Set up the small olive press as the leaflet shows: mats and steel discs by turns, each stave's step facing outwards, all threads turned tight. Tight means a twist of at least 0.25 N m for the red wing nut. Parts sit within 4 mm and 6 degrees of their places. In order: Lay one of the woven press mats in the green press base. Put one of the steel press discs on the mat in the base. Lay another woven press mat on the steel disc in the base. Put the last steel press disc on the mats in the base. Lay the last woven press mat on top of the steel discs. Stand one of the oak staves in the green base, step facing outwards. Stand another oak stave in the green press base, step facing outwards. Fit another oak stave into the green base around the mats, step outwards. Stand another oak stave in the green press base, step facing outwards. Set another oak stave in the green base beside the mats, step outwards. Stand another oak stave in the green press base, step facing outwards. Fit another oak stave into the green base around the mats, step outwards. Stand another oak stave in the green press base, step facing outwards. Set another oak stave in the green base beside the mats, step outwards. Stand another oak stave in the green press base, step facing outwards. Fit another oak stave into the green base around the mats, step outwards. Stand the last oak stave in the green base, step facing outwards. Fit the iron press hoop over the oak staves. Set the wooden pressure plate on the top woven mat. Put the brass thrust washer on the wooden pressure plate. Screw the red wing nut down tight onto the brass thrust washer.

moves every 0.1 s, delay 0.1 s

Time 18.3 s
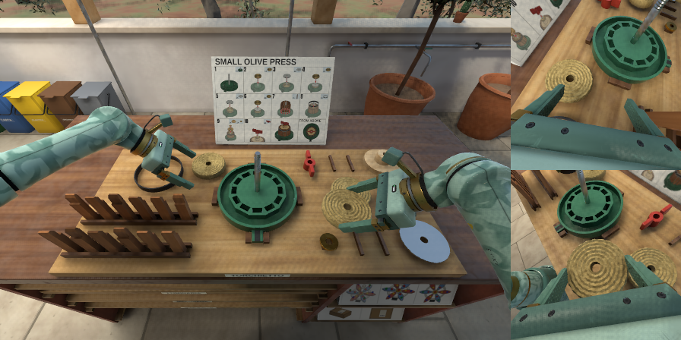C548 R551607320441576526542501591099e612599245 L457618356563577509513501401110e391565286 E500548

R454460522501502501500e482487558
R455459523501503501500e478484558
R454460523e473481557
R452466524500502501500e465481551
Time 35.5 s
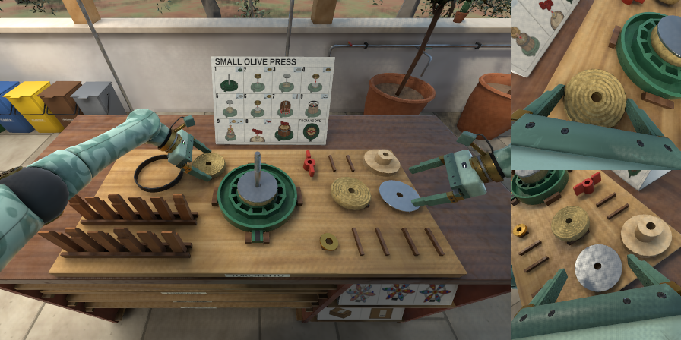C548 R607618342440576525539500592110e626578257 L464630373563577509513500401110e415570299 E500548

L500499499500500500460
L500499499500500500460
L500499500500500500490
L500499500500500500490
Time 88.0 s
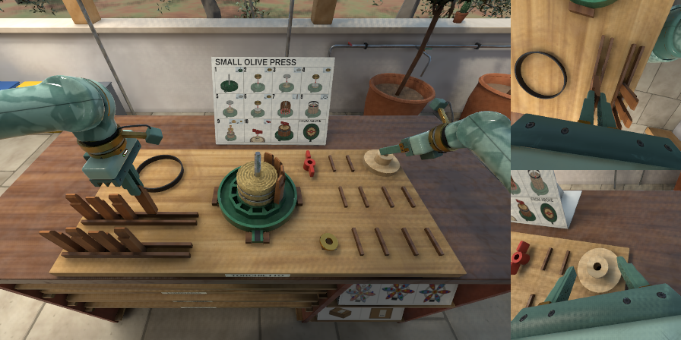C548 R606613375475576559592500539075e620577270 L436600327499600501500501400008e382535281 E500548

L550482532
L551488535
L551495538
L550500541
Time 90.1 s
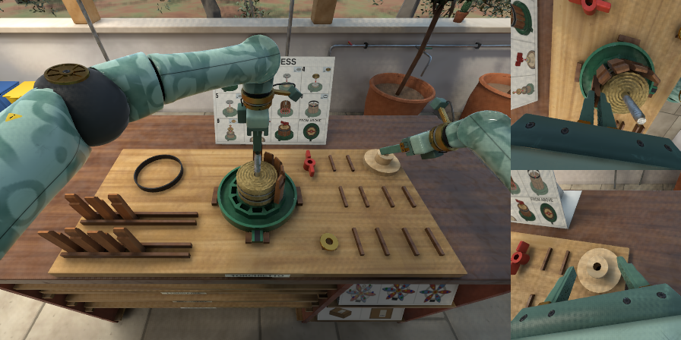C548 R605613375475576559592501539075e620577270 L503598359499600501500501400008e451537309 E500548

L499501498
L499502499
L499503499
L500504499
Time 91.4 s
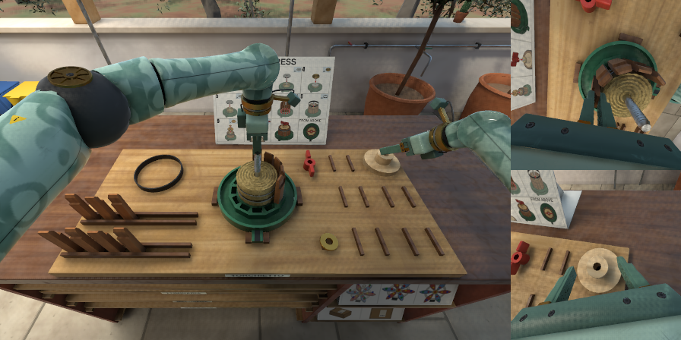C548 R605613375475576559592501539075e620577270 L503602359499600501500501400008e451538309 E500548

L499505500500500500512
L500503500
hold
hold
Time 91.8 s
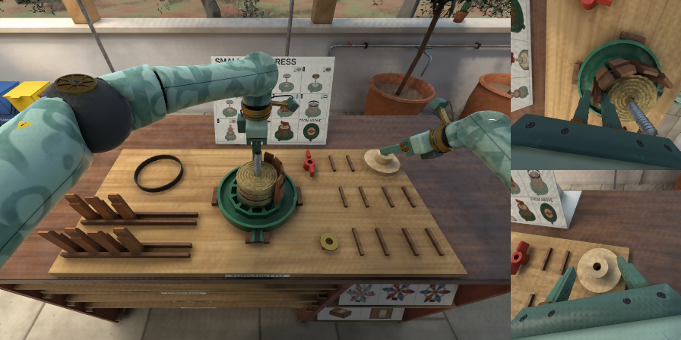C548 R605613375475576559592501539075e620577270 L502605359499600501500501400020e451540309 E500548

L500497499
L500489499
L499482499
L494482496
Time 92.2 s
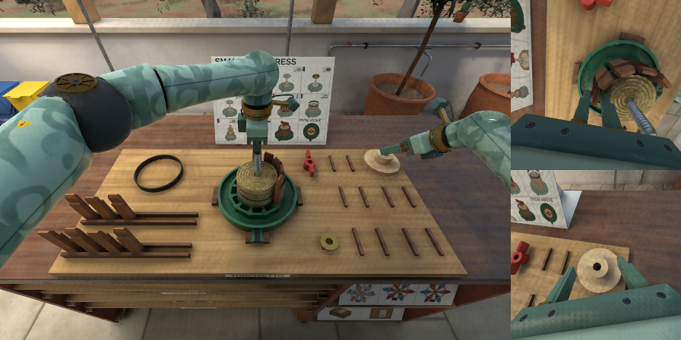C548 R605613375475576559592501539075e620577270 L503604359499600501500501400020e451539309 E500548

L487485492
L474484483
L462482475
L453485467
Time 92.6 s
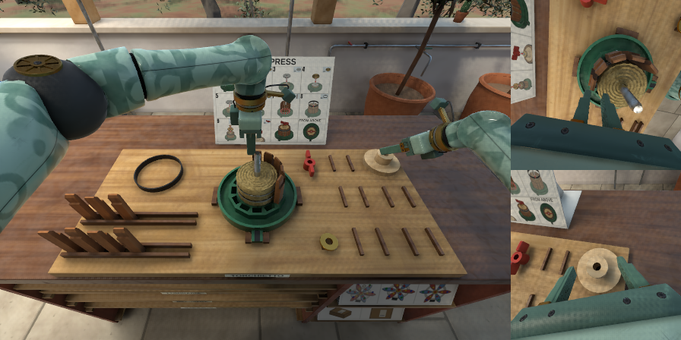C548 R605613375475576559592501539075e620577270 L497596356499600501500501400020e441534309 E500548

L449491463499500500506e438483486
L449500460
L450508459
L450511459
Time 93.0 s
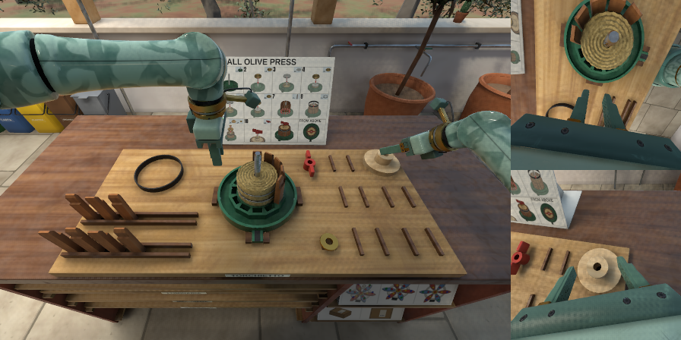C548 R605613375475576559592501539075e620577270 L477593341500600502500502400026e415528304 E500548

L450509459
L450507459
L451506459
L451506460
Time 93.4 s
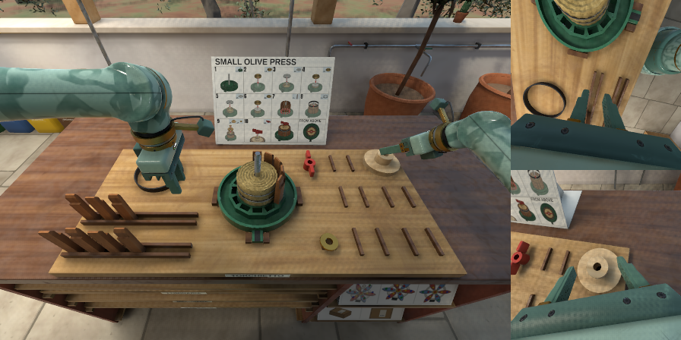C548 R605613375475576559592501539075e620577270 L457597325500600501500501400026e393529292 E500548

L453506462
L462505469
L471504475
L480503484
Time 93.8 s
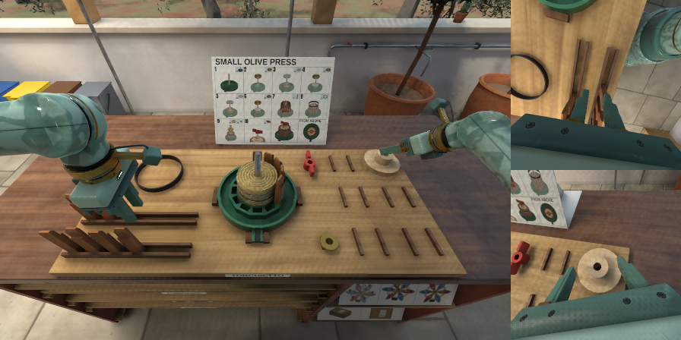C548 R606613375475576559592501539075e620577270 L438599310500600501500501400026e376533273 E500548

L487502490
L493501494
hold
L499500499
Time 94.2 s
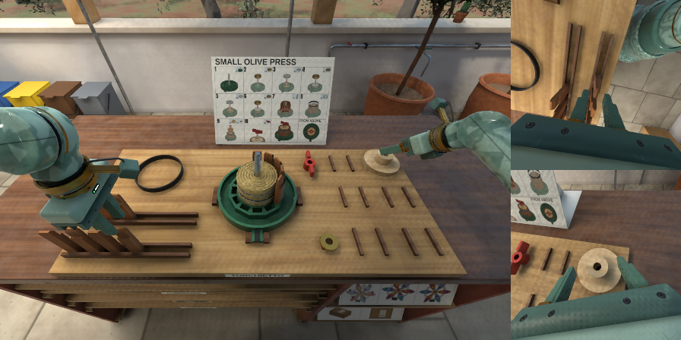C548 R606613375475576559592501539075e620577270 L432600305500600501500501400026e371535266 E500548

hold
hold
L500508499501500500500
L500516499
L500519499
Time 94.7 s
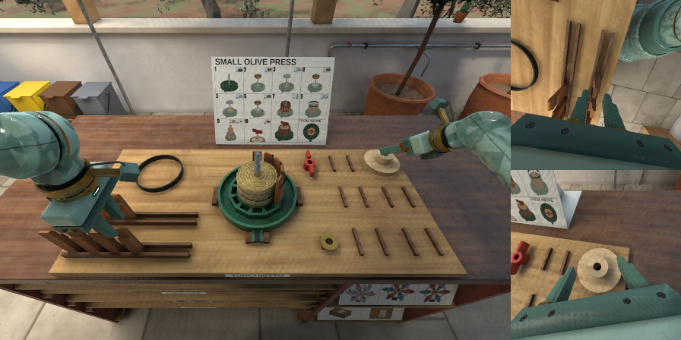C548 R605613375475576559592500539075e620577270 L431602304499600501500501400026e371535265 E500548

L500516500
L500511500
L500505500500500500474
hold
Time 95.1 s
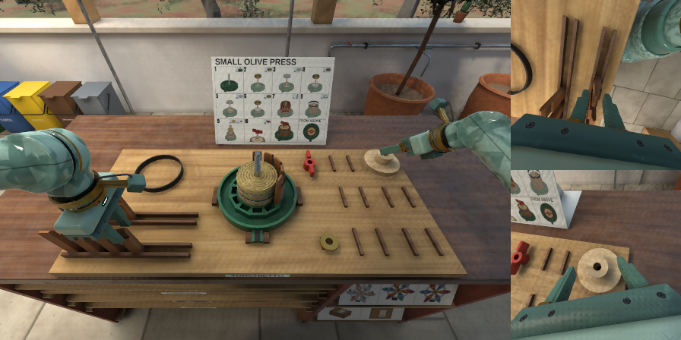C548 R605613375475576559592501539075e620577270 L432608304499600501500501400026e372538266 E500548

L500500499
hold
hold
hold
L500498500
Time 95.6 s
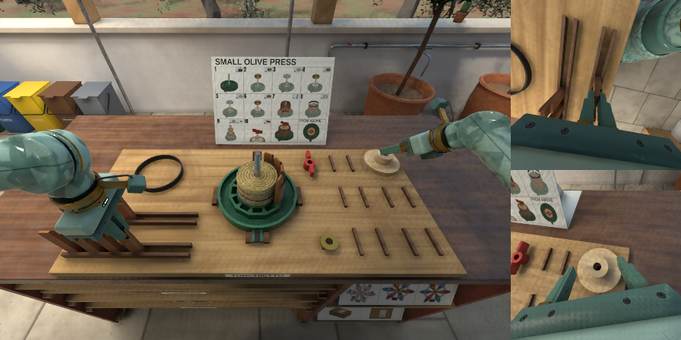C548 R606613375475576559592500539075e620577270 L432609304499600501500501400008e372538266 E500548

L500489500
L501480500
L505481500
L513486501
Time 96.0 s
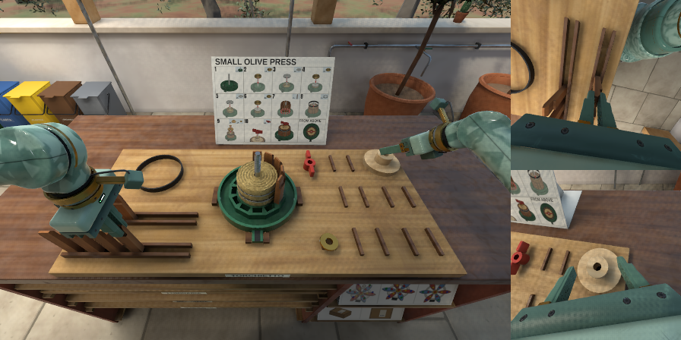C548 R605613375475576559592501539075e620577270 L432604304499600501500501400008e371537266 E500548

L529488502500497500500
L545487504500494500500e528481541
L556486505500490500500
L561486506500487500500
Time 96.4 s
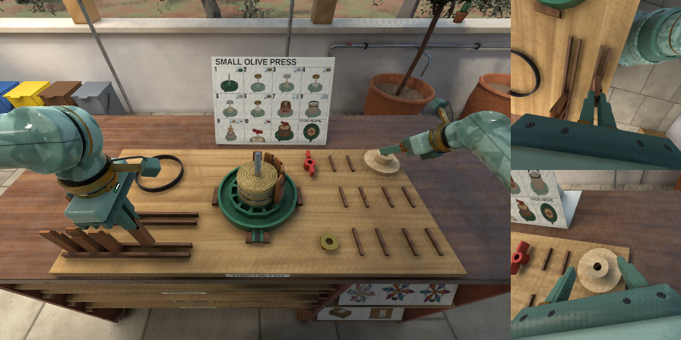C548 R606613375475576559592500539075e620577270 L443599306499600501504502400008e378532276 E500548

L563490509500485499500
L565493512500485499500
L564496513500485499500
L564498514500485499500
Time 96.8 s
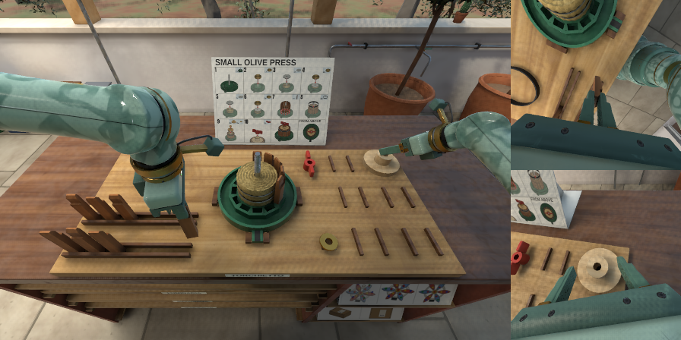C548 R605614375475576559592500539075e620577270 L466595309499600501522501402008e401524296 E500548

L562500520500486499500
L558502527500486499500
L550503530501489499500
L542503529501493499500
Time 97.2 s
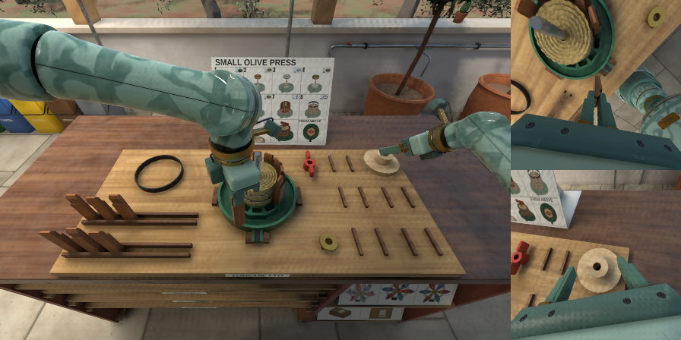C548 R605614376475576559592500539075e620577270 L492595316498600500541501409008e427522306 E500548

L531502525
L521503519
L512504513
L505505507
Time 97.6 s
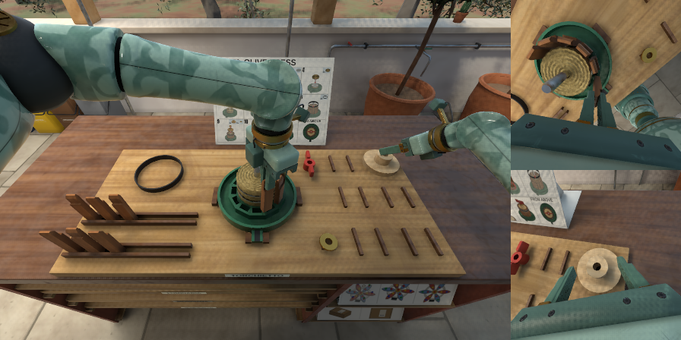C548 R605614375475576559592500539075e620577270 L509596328499600500549501413008e442525308 E500548

L501504503
hold
L499501500
hold
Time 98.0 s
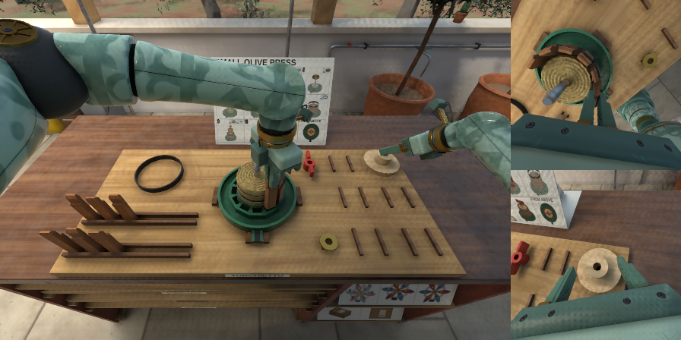C548 R605614375475576559592501539075e620577270 L511598330499600501549501413008e444527309 E500548

hold
hold
L500500500500499499500
L500501501
L499503501
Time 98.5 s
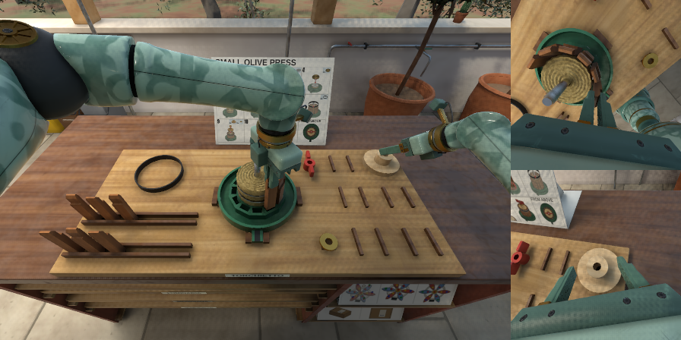C548 R605614375475576559592501539075e620577270 L511598330500600501550501413008e443527309 E500548

L499504500
L500504500
L500504500
L500504499
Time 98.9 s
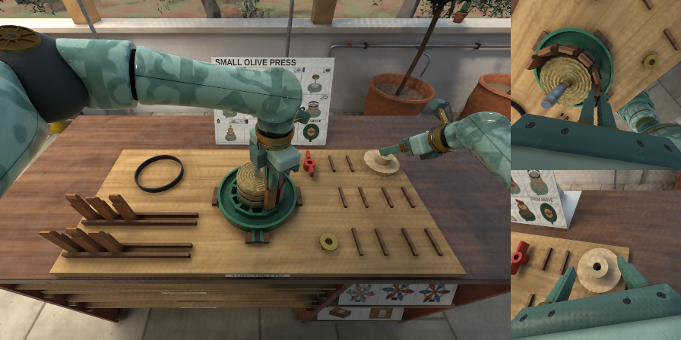C548 R605614375475576559592501539075e620577270 L511600330500600501550501413008e443528309 E500548

L500503499
L500502499
hold
hold
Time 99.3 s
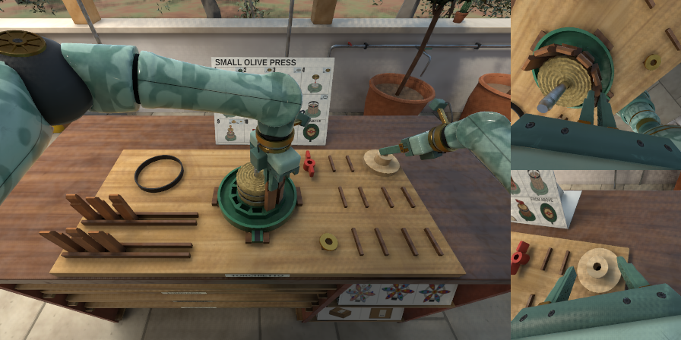C548 R605614375475576559592501539075e620577270 L511601330500600501550501413008e443529309 E500548

hold
L500505500
L500510500
L500510499
L500506499500500500512
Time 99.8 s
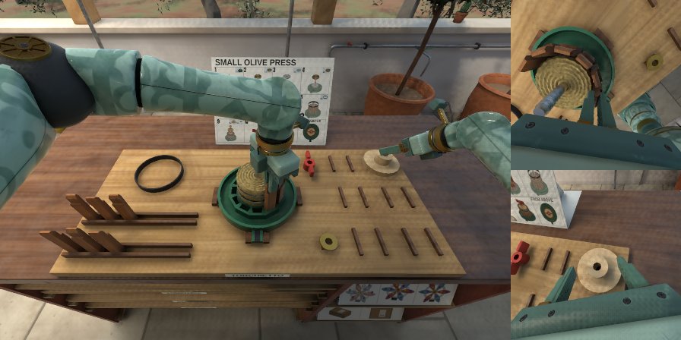C548 R605614375475576559592501539075e620577270 L511604330500600501550501413008e444531309 E500548

hold
hold
hold
L499498500
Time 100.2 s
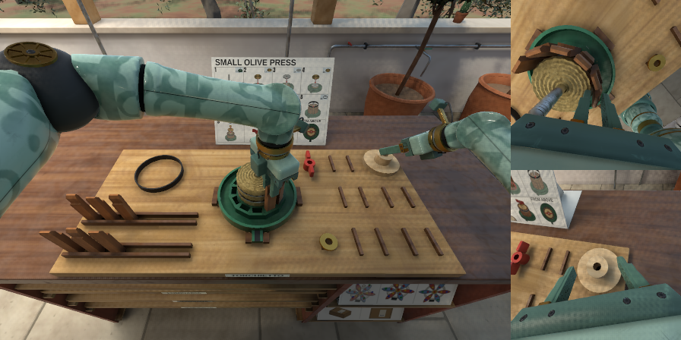C548 R605614375475576559592501539075e620577270 L511605330500600501550501413020e444532309 E500548

L499490500
L499482499
L494482498
L485485496
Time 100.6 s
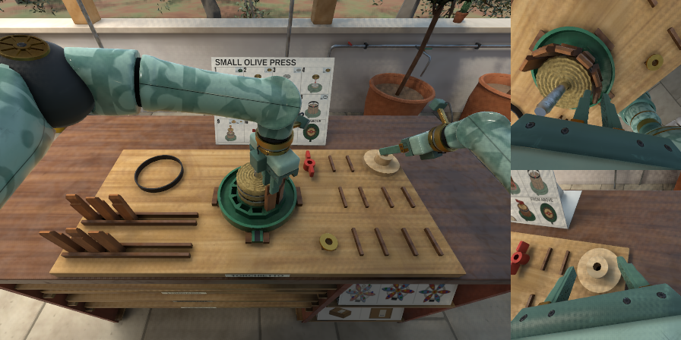C548 R605614375475576559592501539075e620577270 L511603330500600501550501413020e443530309 E500548

L469485494500503500500
L454484491500506500500
L443486490500510500500
L438492490500512500506
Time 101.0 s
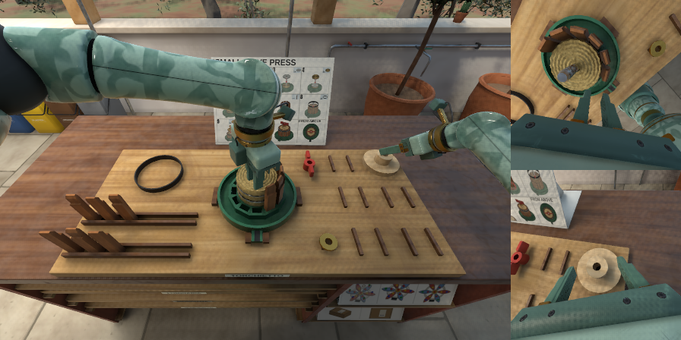C548 R605614375475576559592501539075e620577270 L499595328500600501546501411020e430525307 E500548

L435500492499513501500
L435507495499514501500
L435510497500514501500
L434509499500514501500
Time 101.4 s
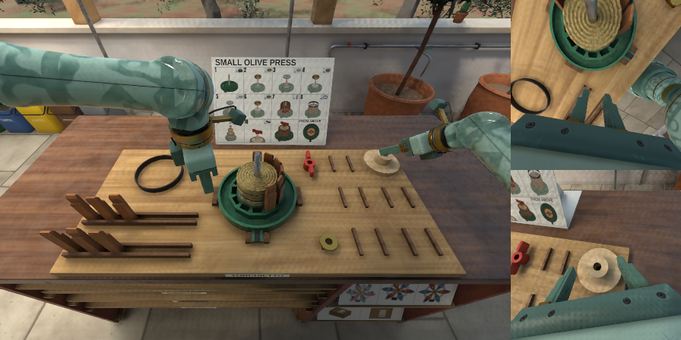C548 R605614375475576559592501539075e620577270 L473595325500600501529501404026e406526300 E500548

L435507500499514501500
L435506501500514501500
L436506501500512500500
L439506501500510500500
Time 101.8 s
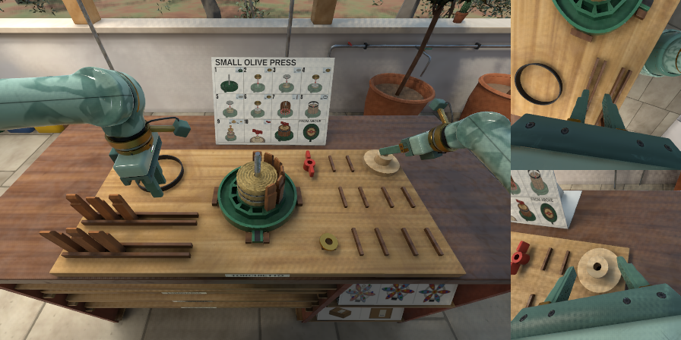C548 R605614375475576559592501539075e620577270 L445598325500600501509501400026e385532285 E500548

L450505501500506501500
L462504501
L475503501
L484502500
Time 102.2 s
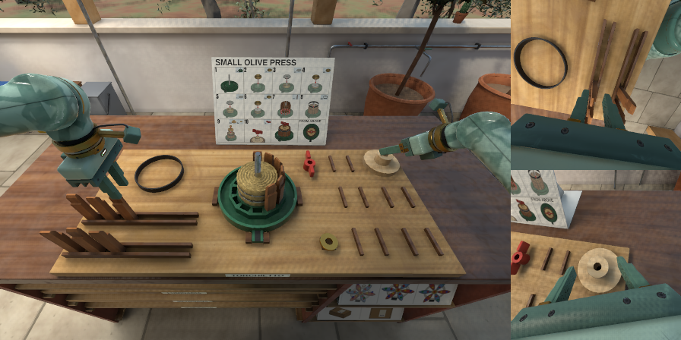C548 R606614375475576559592501539075e620577270 L424600325500600501500501400026e375537272 E500548

L491501500
L496501500
hold
hold
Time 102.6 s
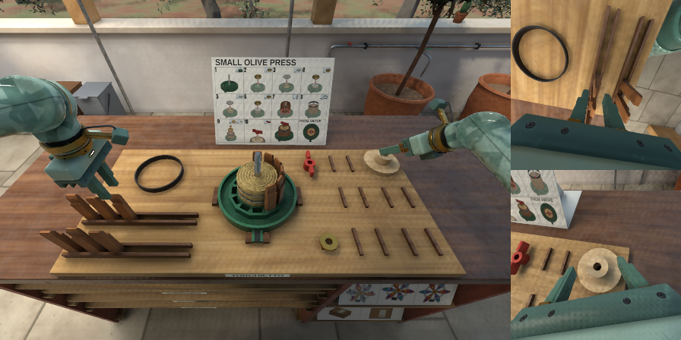C548 R606614375475576559592500539075e620577270 L419601326499600501500501400026e373537270 E500548

hold
L500508499
L500516499
L500518500
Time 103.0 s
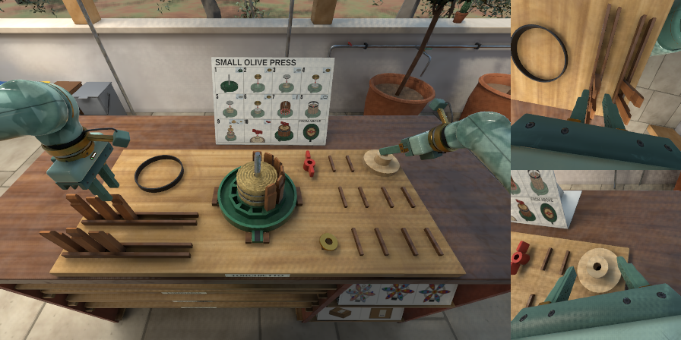C548 R605614376475576559592500539075e620577270 L419603326499600500500500400026e373538270 E500548

L500516500
L500510499
L500505499500500500474
hold
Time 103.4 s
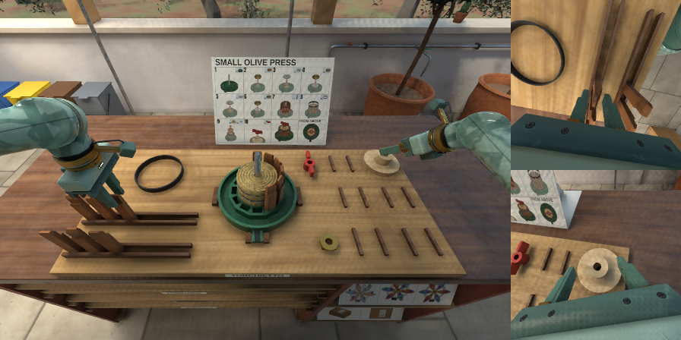C548 R605614375475576559592501539075e620577270 L419609326499600500500500400025e374540270 E500548

hold
hold
L500498500
L500490500
L500481500
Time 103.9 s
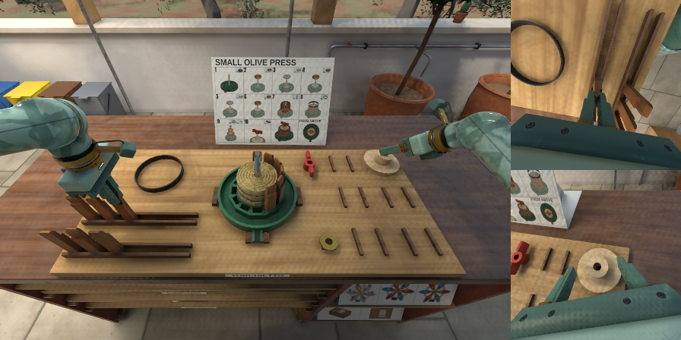C548 R605614375475576559592501539075e620577270 L419609326499600500500500400008e374540270 E500548

L505481499
L512486499
L528488499
L544488499e518487526
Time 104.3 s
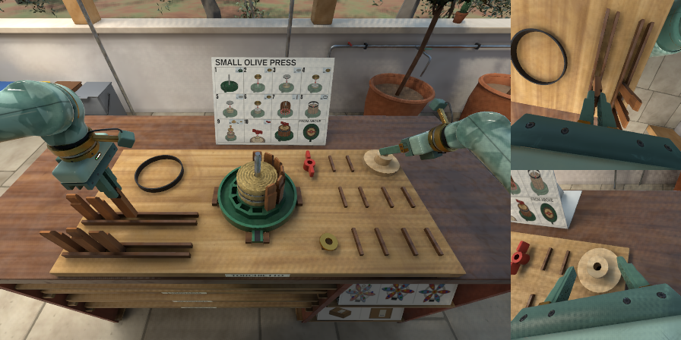C548 R606614376475576559592500539075e620577270 L423602326499600501500501400008e374538271 E500548

L556487498
L562487497
L563490495
L564493495
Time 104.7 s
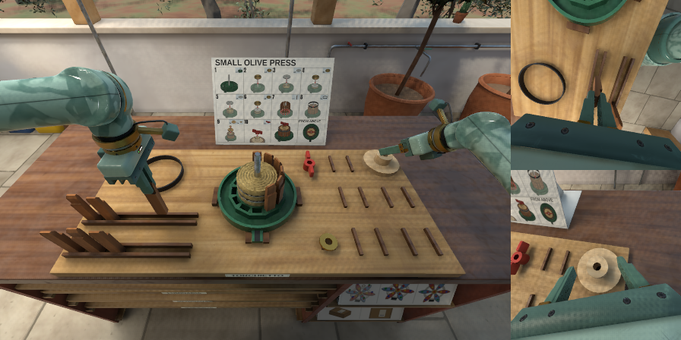C548 R605614376475576559592500539075e620577270 L446597325499600501500501400008e384533284 E500548

L564496496
L565498498
L565500502
L563501505
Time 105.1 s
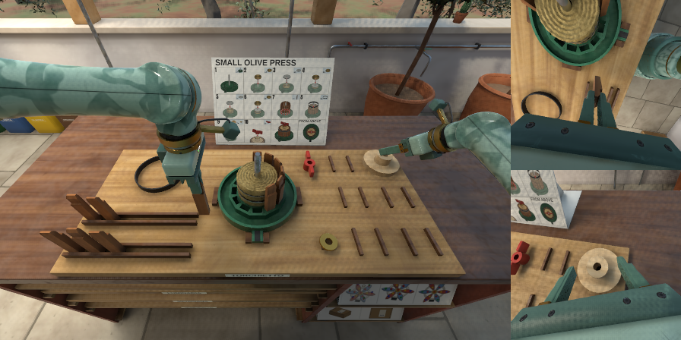C548 R605614376475576559592500539075e620577270 L474595324499600501500501400008e404529299 E500548

L557502507
L550502507
L538502506
L527502505
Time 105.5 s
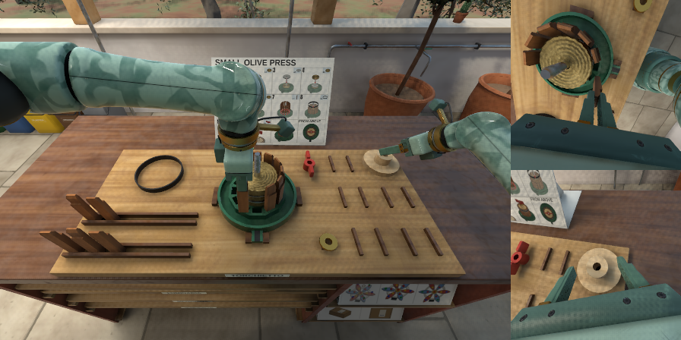C548 R605614376475576559592500539075e620577270 L497596326499600500500500400008e426529307 E500548

L515503504
L507504502
L502504501
hold
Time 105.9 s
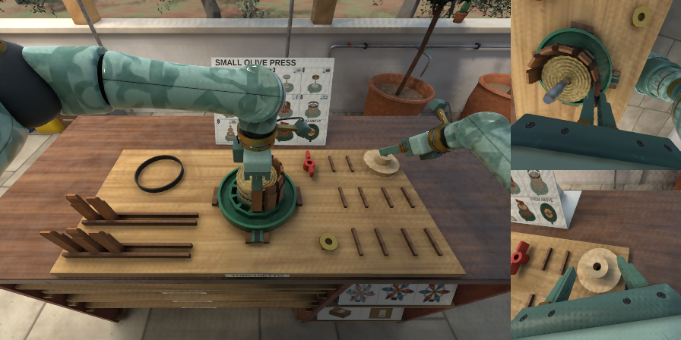C548 R605614376475576559592500539075e620577270 L503598328500600501500501400008e434530309 E500548

L500501500
hold
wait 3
L500501500
L500502501
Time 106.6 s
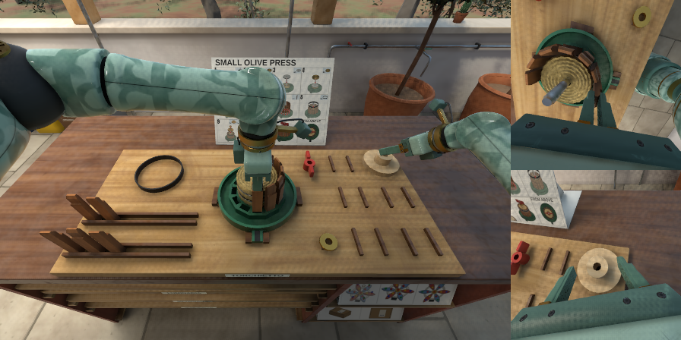C548 R605614376475576559592501539075e620577270 L503599328500600501500501400008e434531309 E500548

L500504501
L500504500
L500504499
L500504499
